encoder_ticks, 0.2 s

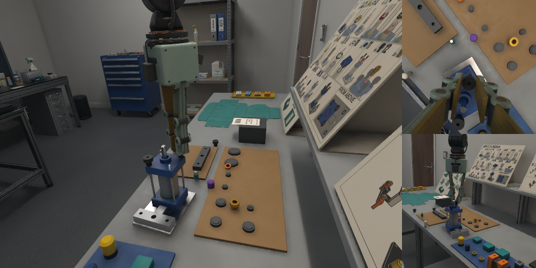R joints -14 29 114 0 37 169, 683 160 985, 0 0 -100, 42 -91 0, 24. Torso joints 99. Camera 707 -368 1248, 6 91 -42, 99 -9 -5
1893,2378,3347,2051,2466,3969,24,99

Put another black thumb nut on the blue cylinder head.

1892,2378,3347,2051,2466,3969,39,99
